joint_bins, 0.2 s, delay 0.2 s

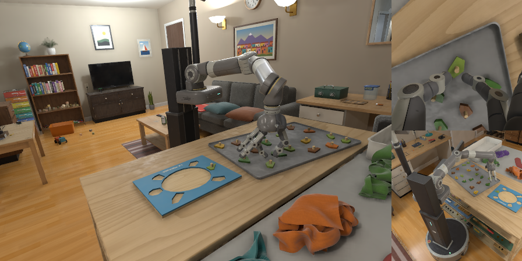R joints -3 80 -71 62 44 93 58, 694 -316 62, 0 0 -100, -78 -62 0, 19, tips 0 -22 175, 30 123 159, 0 20 178, -30 124 157. Torso joints 791. Base. Camera 1021 -1159 476, -62 72 -32, 77 63 -8

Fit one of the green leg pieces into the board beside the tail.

129 130 129 127 130 126 129 23 128 130 128 128 127 129 128 126 128 128 128 127 128 128 128 128
